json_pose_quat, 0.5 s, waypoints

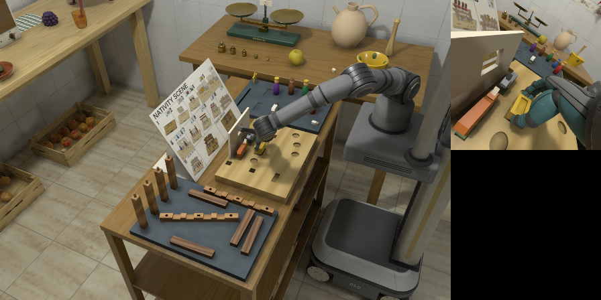R 468 253 74, 26 0 -97, 0 -100 0, 41, tips 13 12 105, 18 65 105, 4 66 106. Base. Camera 35 1281 1052, 37 -65 -67, -89 -45 -5
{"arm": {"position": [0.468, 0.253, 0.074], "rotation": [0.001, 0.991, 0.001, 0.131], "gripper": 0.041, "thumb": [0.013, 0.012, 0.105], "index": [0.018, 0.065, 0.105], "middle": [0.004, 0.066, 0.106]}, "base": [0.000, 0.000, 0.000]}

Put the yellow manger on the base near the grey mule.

{"arm": {"position": [0.467, 0.252, 0.068], "rotation": [0.001, 0.993, -0.017, 0.121], "gripper": 0.027, "thumb": [0.013, 0.015, 0.105], "index": [0.018, 0.064, 0.105], "middle": [0.004, 0.065, 0.105]}}
